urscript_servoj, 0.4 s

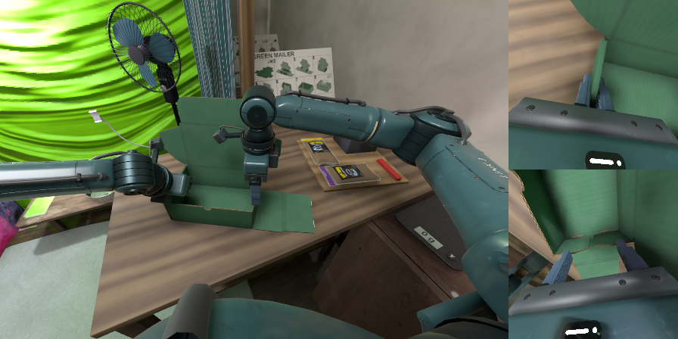R joints 84 34 -80 105 86 -97 0, 434 -111 84, 1 0 -100, 95 -33 1, 80. L joints 97 35 -112 111 53 -56 70, 519 85 40, 56 -17 -81, -36 -93 -5, 11. Torso joints 340. Base. Head -14 41. Camera 106 -20 437, 73 -19 -66, -25 -97 0
servoj([1.4684, 0.5924, -1.4006, 1.8355, 1.5088, -1.6987, -0.0079]) # right
rq_move(69) # right
servoj([1.7009, 0.6081, -1.9555, 1.9407, 0.9193, -0.9827, 1.2285]) # left
rq_move(231) # left
set_torso([0.340])
set_base([0.000, 0.000, 0.0000])
set_head([-0.2510, 0.7217])

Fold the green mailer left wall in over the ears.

servoj([1.4615, 0.5889, -1.4062, 1.8200, 1.5105, -1.6960, -0.0222]) # right
rq_move(68) # right
servoj([1.6753, 0.5967, -1.9817, 1.9053, 0.8984, -0.9366, 1.2536]) # left
rq_move(254) # left
set_torso([0.339])
set_base([0.000, 0.000, -0.0002])
